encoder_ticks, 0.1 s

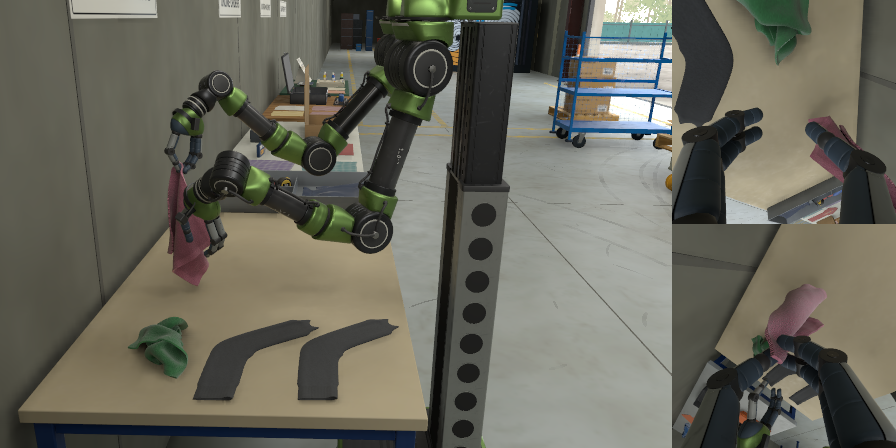R joints -19 36 97 23 -83 163, 661 42 1174, 13 20 -97, -70 -67 -23, 0, tips 0 -9 144, 12 1 146, -12 1 145. L joints 20 11 111 45 -85 146, 572 269 1051, 15 -29 -94, 85 -45 27, 47, tips 0 33 145, 12 -31 146, -12 -31 147. Torso joints 713. Base. Camera 254 1590 1556, 0 -95 -32, -100 -1 2
1837,2454,3151,2308,1103,3905,0,0,-9,144,12,1,146,-12,1,145,2277,2176,3309,2565,1081,3714,47,0,33,145,12,-31,146,-12,-31,147,713,0,0,2048

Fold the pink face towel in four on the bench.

1837,2454,3151,2308,1103,3905,0,0,16,129,12,-19,134,-12,-17,135,2276,2176,3309,2565,1081,3714,47,0,33,145,12,-31,146,-12,-31,147,713,0,0,2048
